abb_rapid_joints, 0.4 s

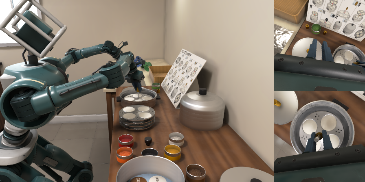R joints 104 -7 -93 68 -90 71 36, 514 167 916, 32 27 -91, 65 -76 0, 19. L joints 109 76 -91 116 -113 68 47, 528 360 999, 76 5 -64, 6 -100 0, 16. Torso joints 248. Base. Camera 293 -973 1315, 17 93 -34, 98 -19 -2
T_ROB_R: MoveAbsJ [103.7,-6.7,-92.9,67.6,-90.0,70.5,35.8], vmax, fine, tool0;
T_ROB_R: g_MoveTo 18.6;
T_ROB_L: MoveAbsJ [109.4,76.2,-90.5,115.8,-112.9,68.5,47.2], vmax, fine, tool0;
T_ROB_L: g_MoveTo 16.0;
Set_torso [247.8];
Set_base [0.0,0.0,0.0];

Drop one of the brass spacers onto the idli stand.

T_ROB_R: MoveAbsJ [100.0,-6.1,-96.0,70.0,-93.5,66.5,38.3], vmax, fine, tool0;
T_ROB_R: g_MoveTo 10.7;
